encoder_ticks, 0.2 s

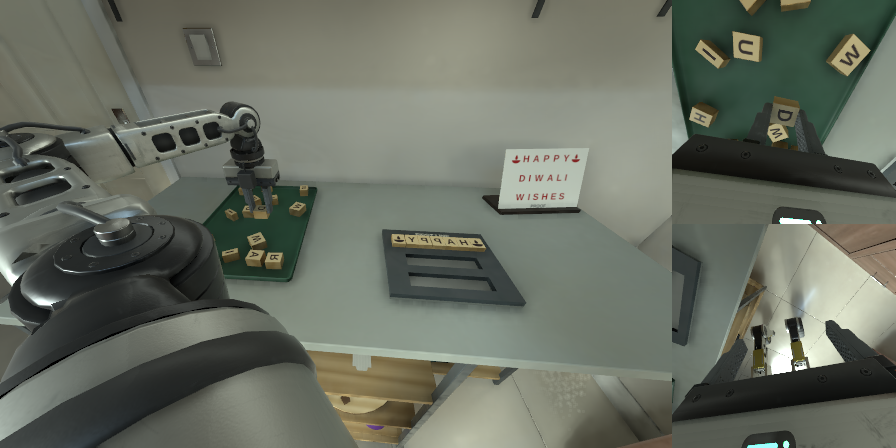R joints 104 36 -80 108 -74 104 -105, 386 -116 184, 0 0 -100, 0 -100 0, 110. L joints 84 112 -81 103 -87 93 40, 240 568 75, 0 0 -100, 75 -66 0, 33. Torso joints 343. Base. Head 52 37. Camera 93 68 390, 49 63 -61, 79 -62 0
3226,2453,1141,3272,1211,3227,854,110,2999,3321,1128,3224,1057,3101,2506,33,343,0,0,2048,2639,2472

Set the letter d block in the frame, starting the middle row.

3226,2454,1141,3272,1211,3227,854,110,3013,3260,1128,3281,1054,3112,2515,20,343,0,0,2048,2639,2472
